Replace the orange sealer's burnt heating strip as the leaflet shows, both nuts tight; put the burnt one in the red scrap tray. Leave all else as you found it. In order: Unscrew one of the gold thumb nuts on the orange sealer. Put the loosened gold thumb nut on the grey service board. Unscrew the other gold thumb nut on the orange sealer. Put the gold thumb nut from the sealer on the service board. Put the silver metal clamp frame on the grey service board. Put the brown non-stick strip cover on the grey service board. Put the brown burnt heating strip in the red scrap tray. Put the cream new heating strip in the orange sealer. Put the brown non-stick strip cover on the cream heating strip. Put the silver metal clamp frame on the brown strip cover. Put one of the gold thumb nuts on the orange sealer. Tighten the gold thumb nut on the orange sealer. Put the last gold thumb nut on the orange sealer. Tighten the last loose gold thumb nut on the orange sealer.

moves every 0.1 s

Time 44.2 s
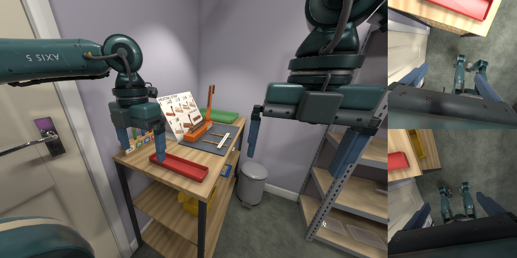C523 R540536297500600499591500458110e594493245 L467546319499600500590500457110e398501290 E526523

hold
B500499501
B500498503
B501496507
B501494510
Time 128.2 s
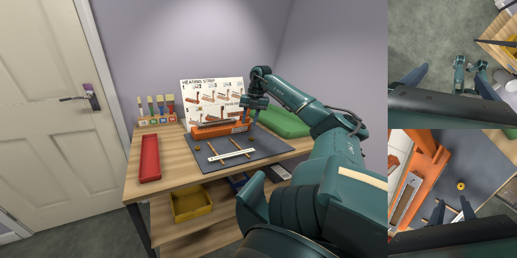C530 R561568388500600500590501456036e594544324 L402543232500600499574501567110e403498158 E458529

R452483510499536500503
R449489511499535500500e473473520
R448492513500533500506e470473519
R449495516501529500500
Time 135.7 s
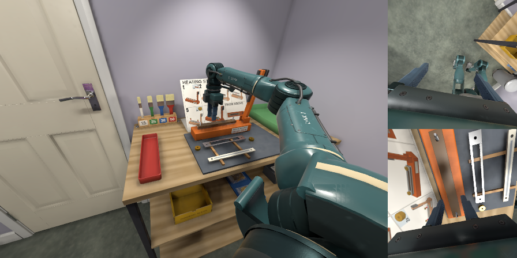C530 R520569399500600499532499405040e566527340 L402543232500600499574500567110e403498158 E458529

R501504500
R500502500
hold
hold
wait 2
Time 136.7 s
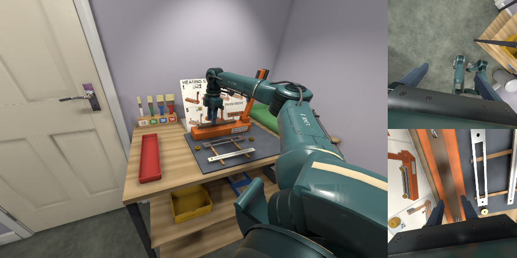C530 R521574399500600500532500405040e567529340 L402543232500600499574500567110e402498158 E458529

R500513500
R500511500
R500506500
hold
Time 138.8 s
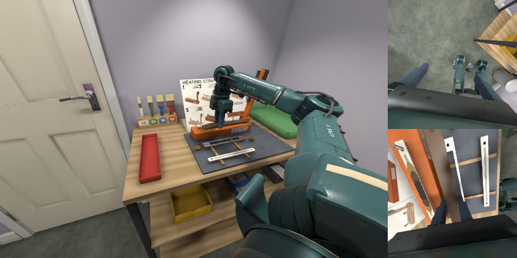C530 R527570378500600501532501405026e582534333 L402543232500600499574500567110e402498158 E458529

R514515455
R512522462
R507529476
R503534490
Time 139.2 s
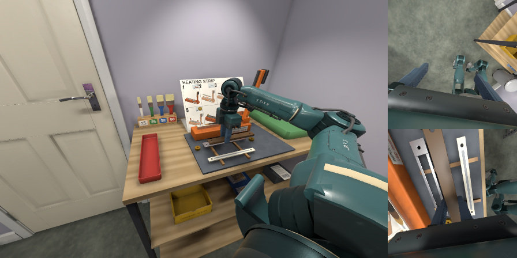C530 R532580365500600500532500405026e593543325 L402543232500600499574500567110e402498158 E458529

R501531497
R500524499
R500515500
R500510500500499501510
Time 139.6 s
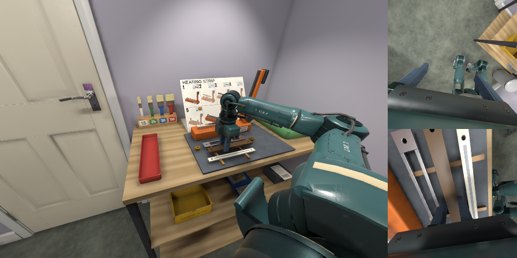C530 R532590365500600500532500405026e594545324 L402543232500600499574500567110e403498158 E458529

R500505500
hold
hold
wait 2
R500490500
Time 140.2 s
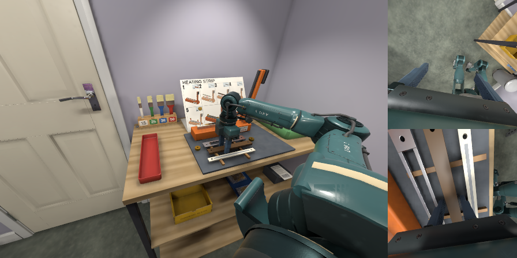C530 R532591365500600500533500405036e595546323 L402543232500600499574500567110e403498158 E458529

R500479500
R500466500
R499457502
R496455511
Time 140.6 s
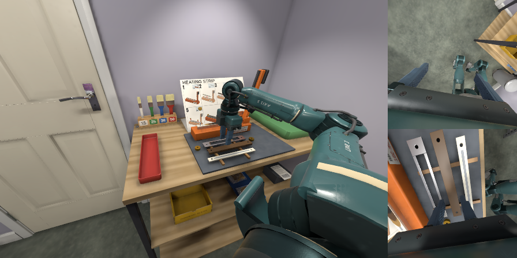C530 R532577365500600500533500405036e593543325 L402543232500600499574500567110e402498158 E458529

R493461522500500500497e481478515
R489477535e476473517
R486490546e471475519
R485497551e466477519
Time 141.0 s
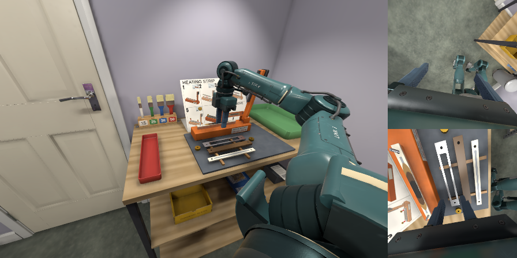C530 R527565379500600499533499405036e583533333 L402544232500600499574500567110e402498158 E458529

R484500550
R486502543
R489505534
R494510521
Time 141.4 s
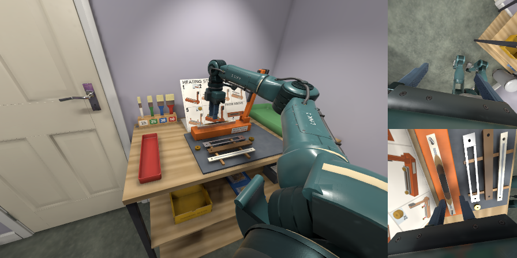C530 R521566397500600499533499405033e567526340 L402543232500600499574500567110e403498158 E458529

R498512507
R500510501
hold
hold
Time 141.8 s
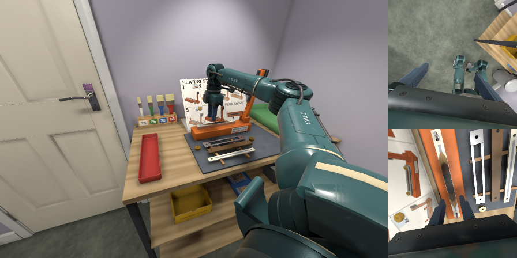C530 R520569399499600500533500405033e566527340 L402543232500600499574500567110e403498158 E458529

R500501500
hold
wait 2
R500506500500501499500
R500512500500501499497
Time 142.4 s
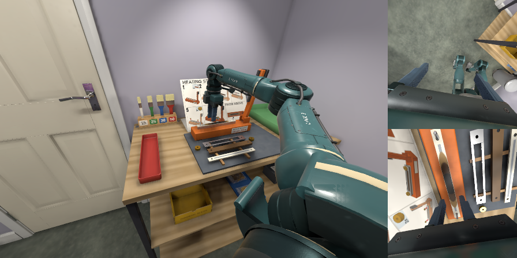C530 R520570399500600500532500405033e566527340 L402543232500600499574500567110e403498158 E458529

R501515500
R500514500
R500512500
R500510500
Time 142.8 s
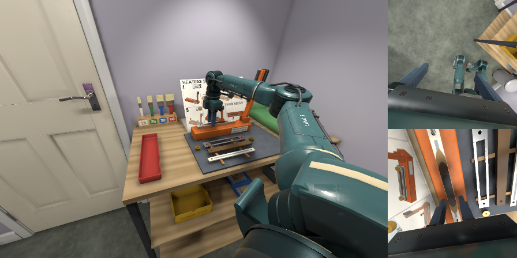C530 R521576399500600500532500405030e567530340 L402543232500600499574500567110e403498158 E458529

hold
hold
R500500500
R500500500500500500470
hold
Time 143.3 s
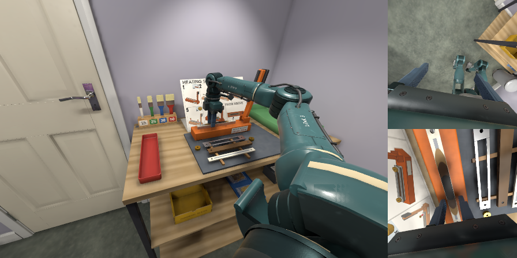C530 R521578399500600500532500405029e568530340 L402543232500600499574500567110e403498158 E458529

hold
hold
hold
hold
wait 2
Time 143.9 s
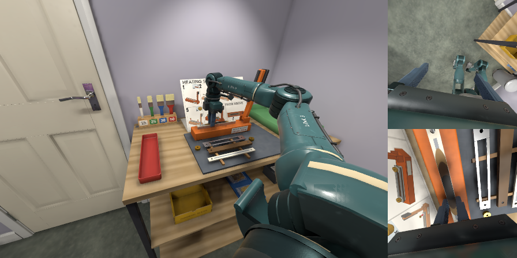C530 R521578399500600500532500405018e568530340 L402543232500600499574500567110e403498158 E458529

R500492500
R500485500
R500480500
R498480499
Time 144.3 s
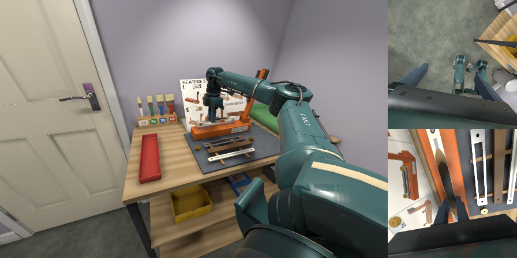C530 R521571399500600500532500405018e567529340 L402543232500600499574500567110e403498158 E458529

R491483490500497500500
R481487480500493500500
R472492470500490500500
R466497464500487500500e500495499
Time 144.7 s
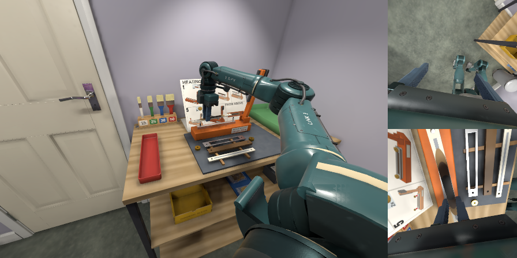C530 R511567389500600500542500409018e567527340 L402543232500600499574501567110e403498158 E458529

R462501462500483500500e496493500
R459502464499478500500
R458504468499474500500
R455505471500469500500
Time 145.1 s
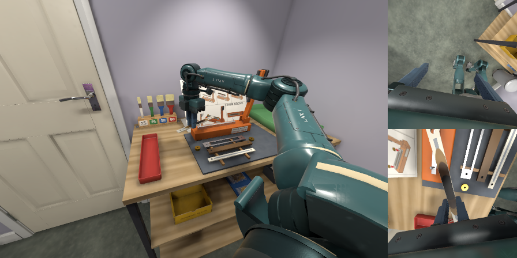C530 R494568374501600500571500430018e562524341 L402544232500600499574501567110e403498158 E458529

R454505473500467501500
R453506474500465501500
R454506475500464500500e466493504
R453505474500464500500e463493503
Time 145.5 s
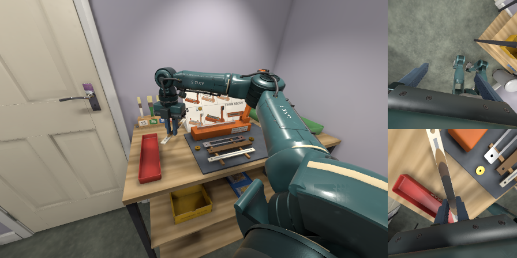C530 R474571362501600500597500476018e549522343 L402543232500600499574501567110e402498158 E458529

R453505474500465500500e461497502
R455507475500466500500e462498500
R462514479500471500500
R472519485500478501500
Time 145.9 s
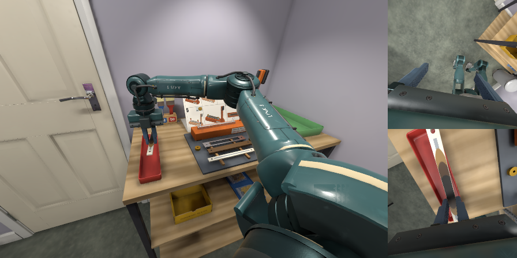C530 R456576352501600500597499522018e532521344 L402544232500600499574500567110e403498158 E458529

R485522492500488501500
R495519498
R500511500
hold
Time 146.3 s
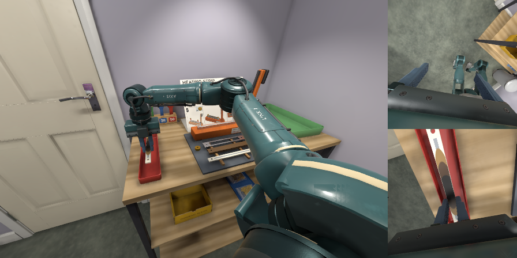C530 R453582351500600500596500529018e529525344 L402543232500600499574501567110e403498158 E458529

R500500500500500500500
hold
R500501500
R500510500
R500520500
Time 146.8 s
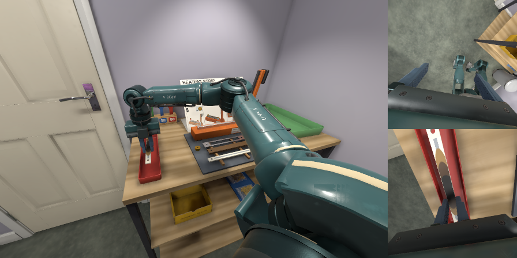C530 R453584351500600500596500529018e529526345 L402544232500600499574500567110e402498158 E458529

R500524500
R501523500
R501518500
R500511500500500500510
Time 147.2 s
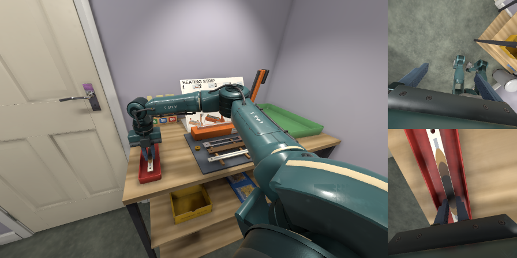C530 R454593351500600500596500529018e529530345 L402543232500600499574500567110e402498158 E458529

R500505500
hold
hold
hold
hold
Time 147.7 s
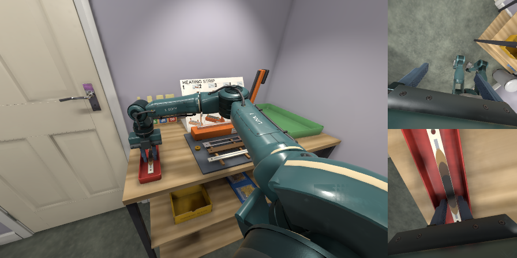C530 R454595351500600500596500529028e529530346 L402544232500600499574500567110e402498158 E458529

R500490500
R500478500
R501465500
R505459500500503500500e506481496
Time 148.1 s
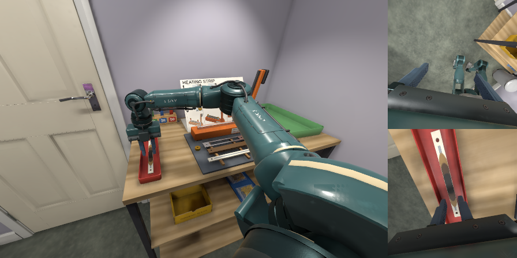C530 R454584351500600500596500528028e529527345 L402544232500600499574500567110e403498158 E458529

R522466500500513500500e522482497
R541480500500523500500
R551492501499529500500
R554498501499531500500
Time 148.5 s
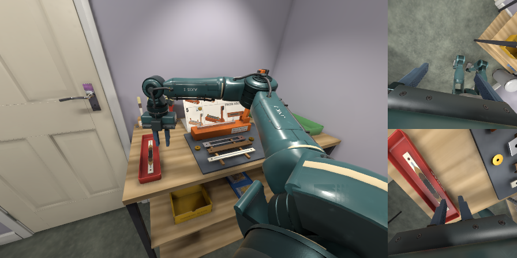C530 R471576351500600500600500494028e544523344 L402543232500600499574500567110e402498158 E458529

R554501500500531500500
R555502500500532500500
R555502501499532499500
R554501501499531499500
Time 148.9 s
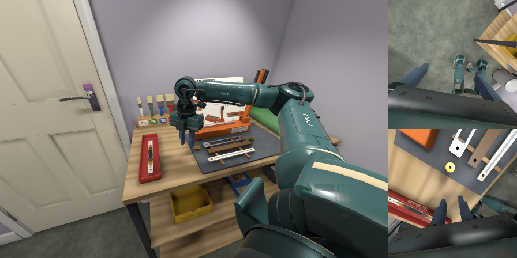C530 R495576352500600500586500449028e567528340 L402543232500600499574500567110e402498158 E458529

R554501500500531499500
R555501500500532500503
R555502501499532500500
R553502501499530499500
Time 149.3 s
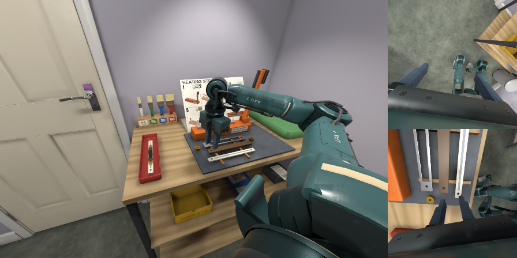C530 R519576352499600500553500415031e587538330 L402543232500600499574500567110e402498158 E458529

R544506501500525499500
R534511501500519499500
R519514501500511499500
R506514500
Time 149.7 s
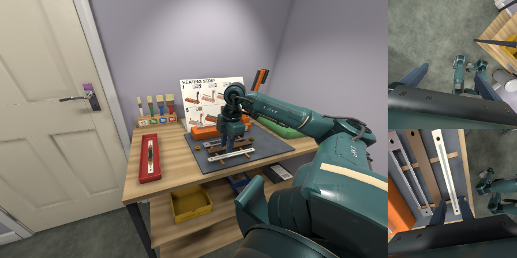C530 R531581353500600500531500405031e596547321 L402543232500600499574500567110e402498158 E458529

R500510500
hold
hold
R500500500
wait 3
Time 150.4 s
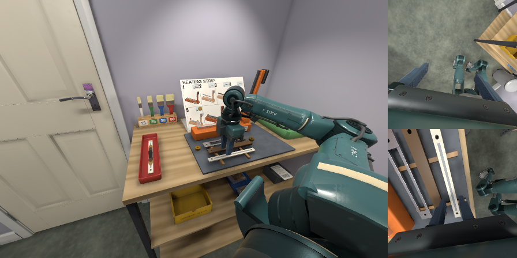C530 R531583353500600500531500405031e597547321 L402543232500600499574500567110e403498158 E458529

R501506500
R502512500500499500497
R502514500
R501513500
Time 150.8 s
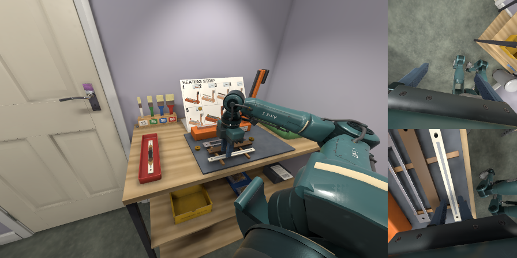C530 R531587353500600500532500405028e598548320 L402543232500600499574500567110e403498158 E458529

R500511500e500505498
R500509500
R500505500
R500502500
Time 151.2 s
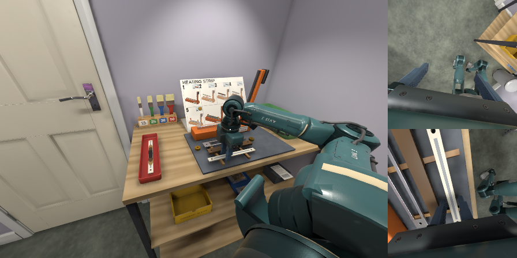C530 R531591353500600500532500405028e598549319 L402543232500600499574500567110e403498158 E458529

hold
R500500500500500500472
R500500500
hold
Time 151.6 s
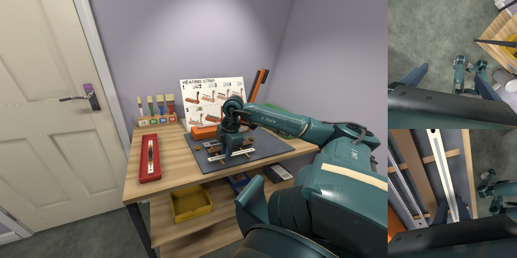C530 R531591353500600500532500405019e598549319 L402543232500600499574500567110e403498158 E458529

hold
hold
hold
R500491502
R499481505
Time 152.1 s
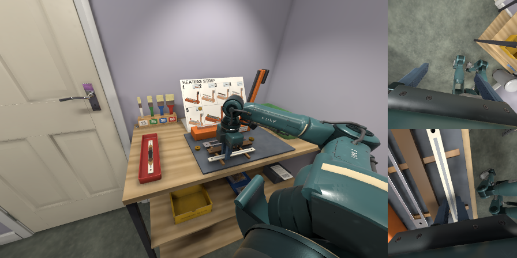C530 R531590353500600500532500405018e598549320 L402543232500600499574500567110e403498158 E458529

R496474518
R493472532
R491471539
R490472542500500500500
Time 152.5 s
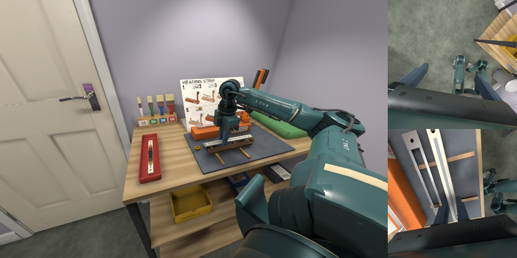C530 R529578365500600500532500405018e591542327 L402543232500600499574501567110e403498158 E458529

R490473543
R490475545e472474518
R490483547
R490491548
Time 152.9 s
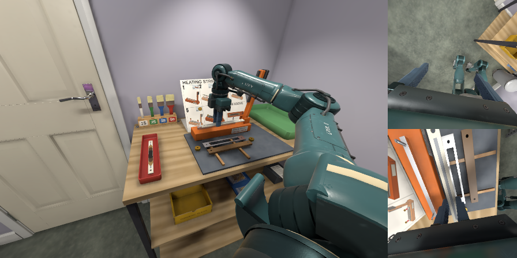C530 R524568384500600499532499405018e579532335 L402544232500600499574501567110e402498158 E458529

R491498545
R492502537
R496507521
R499510509
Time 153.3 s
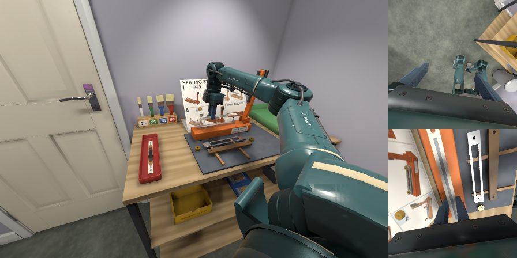C530 R520568399500600500532500405018e566528340 L402544232500600499574500567110e403498158 E458529

R500508503
R500504501
hold
hold
hold
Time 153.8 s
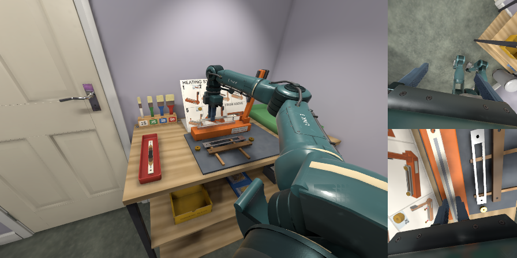C530 R520571400500600500532500405018e566529341 L402544232500600499574500567110e402498158 E458529

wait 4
R501501499500501500500
R501502499
R501503499
R500503500
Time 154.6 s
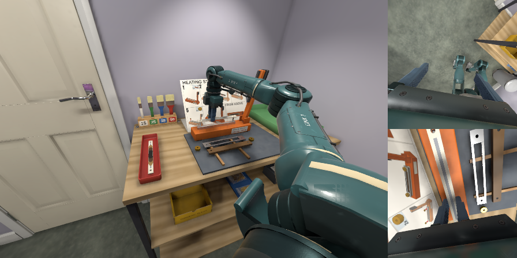C530 R521571399500600500532500405018e567529340 L402544232500600499574500567110e402498158 E458529

R500504500
R500504500
hold
hold
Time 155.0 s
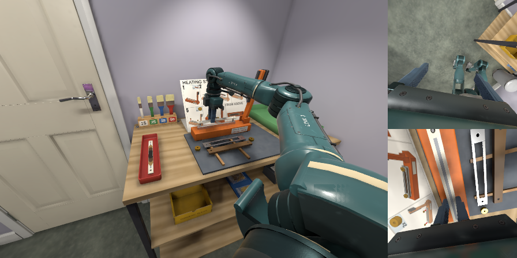C530 R521573399500600500532500405018e567529340 L402544232500600499574500567110e402498158 E458529

hold
R500505500
R500510500
R500512500
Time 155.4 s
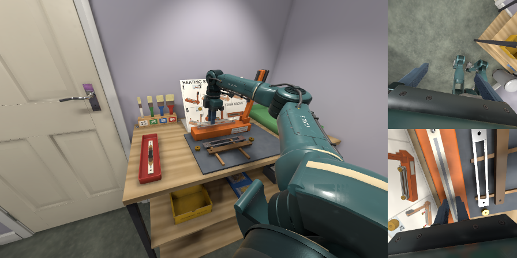C530 R521576399500600500531500405018e567530340 L402544232500600499574500567110e402498158 E458529

R500510500
R500508500
R500505500500500500512
R500502500
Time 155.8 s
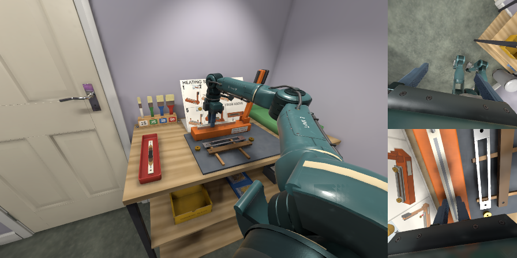C530 R521579399500600500532500405024e568531341 L402544232500600499574500567110e402498158 E458529

hold
hold
R500500500
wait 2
R500490500
R501480497
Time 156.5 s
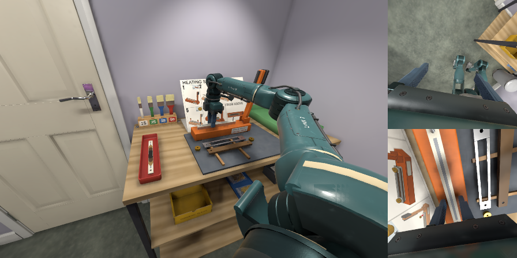C530 R521577399500600500531500405030e568531340 L402544232500600499574501567110e402498158 E458529

R504476486
R508481473500500500504
R512494462
R515507454499500500504
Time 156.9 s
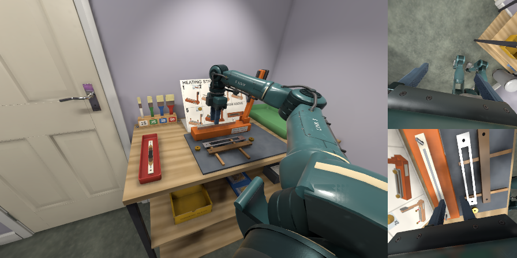C530 R524570389500600501532501405034e576532337 L402544232500600499574500567110e402498158 E458529

R516514450
R515515451
R513516459
R510518469
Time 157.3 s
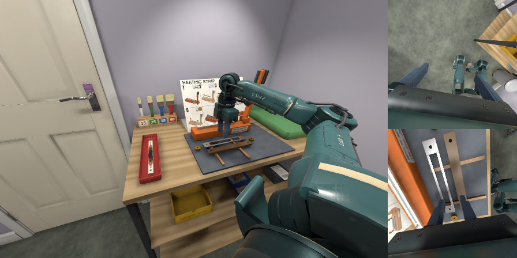C530 R531576369500600501532501405036e591541327 L402544232500600499574500567110e402498158 E458529

R505519482
R501516494
R500510499
R500505500500500500500
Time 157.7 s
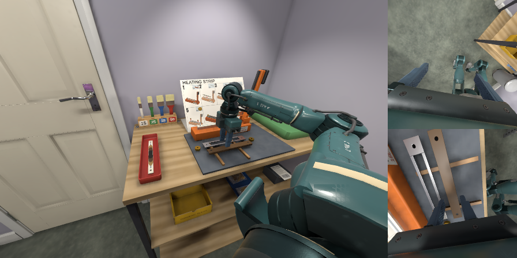C530 R532582365500600500531500405036e594544324 L402544232500600499574500567110e402498158 E458529

hold
hold
hold
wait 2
R500506500
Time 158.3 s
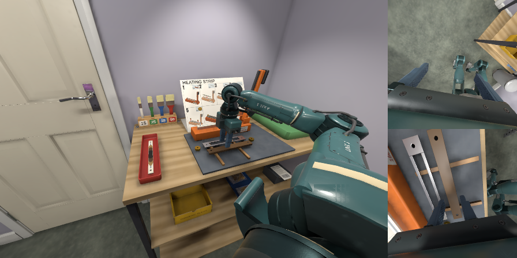C530 R532583365500600500531500405036e594545324 L402544232500600499574500567110e402498158 E458529

R500512500500499500500
R500514500
R500513500
R500511500
